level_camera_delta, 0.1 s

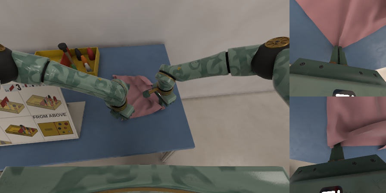R 84 580 329, 0 100 -1, -57 1 82, 0. L -101 576 257, 0 100 1, 85 0 -52, 2. Base. Head 0 57. Camera 593, 0 84 54, 100 0 0

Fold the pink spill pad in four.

R500503499500500500500 L483499494500500500499 B500500500
